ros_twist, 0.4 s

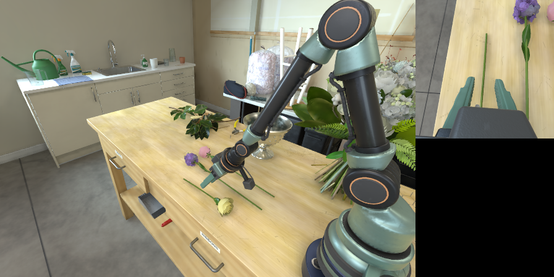R 416 34 69, 55 5 -84, -1 -100 -6, 32. Camera 45 397 532, 62 -61 -49, -70 -72 0

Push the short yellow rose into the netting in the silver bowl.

twist: {linear: {x: -0.032, y: 0.008, z: -0.054}, angular: {x: 0.02, y: 0.01, z: 0.01}}
gripper: {position: 0.029}
